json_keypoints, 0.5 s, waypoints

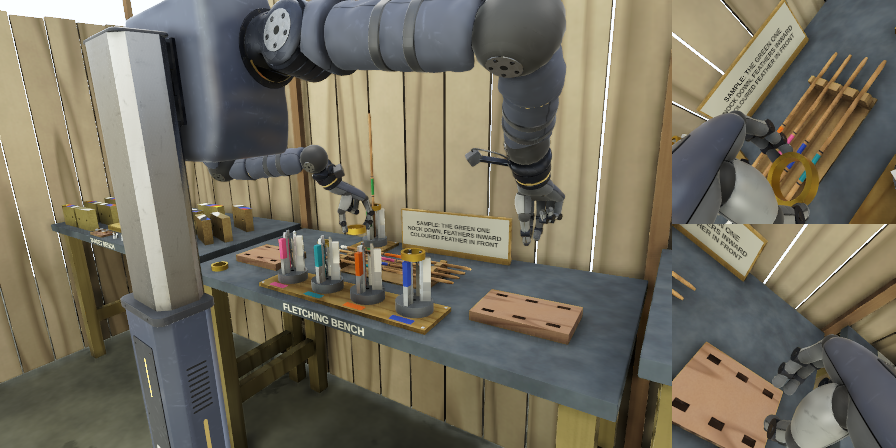R 449 -454 964, 0 0 -100, 100 7 0, 28, tips 15 26 124, 23 68 125, 7 69 126, -10 40 66, -22 39 59. L 438 5 929, 0 -1 -100, -94 34 0, 49, tips 15 -14 124, 24 -78 125, 6 -78 126, -10 -42 56, -22 -42 51. Base. Camera -421 -744 1221, 70 67 -24, 68 -73 -6
{"right": {"points": [449.0, -453.9, 1084.2, 425.0, -455.6, 964.2, 472.7, -452.5, 964.2], "thumb": [14.6, 25.5, 124.1], "index": [23.4, 68.1, 125.0], "middle": [6.7, 68.7, 125.5], "ring": [-9.7, 40.3, 65.9], "little": [-21.7, 39.4, 59.3]}, "left": {"points": [438.2, 5.7, 1049.2, 405.2, 16.9, 929.2, 470.2, -6.9, 929.1], "thumb": [14.9, -14.2, 124.1], "index": [23.6, -78.4, 125.5], "middle": [6.4, -78.2, 125.6], "ring": [-10.4, -42.4, 55.9], "little": [-21.8, -41.6, 51.0]}, "base": [0.0, 0.0, 0.000]}

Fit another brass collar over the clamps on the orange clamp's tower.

{"right": {"points": [448.8, -454.0, 1084.1, 424.9, -455.6, 964.2, 472.5, -452.5, 964.1], "thumb": [14.7, 25.4, 124.1], "ring": [-9.7, 40.4, 66.0], "little": [-21.5, 39.4, 59.3]}, "left": {"points": [370.6, -90.0, 1076.8, 343.8, -84.0, 956.8, 396.9, -95.8, 956.7], "thumb": [15.8, -26.3, 123.3], "index": [23.5, -73.6, 125.4], "middle": [6.3, -71.6, 124.4], "ring": [-10.6, -42.7, 55.7], "little": [-21.4, -41.6, 51.0]}}
